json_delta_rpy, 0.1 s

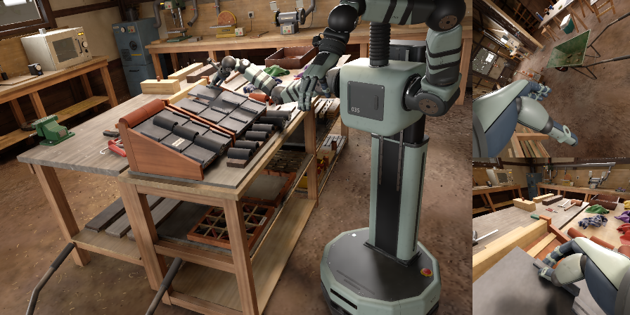R 212 -850 1029, 51 -50 -70, -76 -64 -9, 6, tips 13 27 105, 18 45 105, 6 46 105, -11 45 102. L 519 117 1210, 0 0 -100, -100 0 0, 81, tips 13 10 103, 18 -89 104, 3 -89 105, -11 -90 102. Base. Camera 1188 714 1516, -50 -74 -44, -78 61 -14

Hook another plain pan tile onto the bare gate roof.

{"right": {"position": {"x": -3.2, "y": -1.3, "z": 0.0}, "rotation": {"roll": 0.0, "pitch": 0.0, "yaw": -1.0}, "grip": 0.00}}
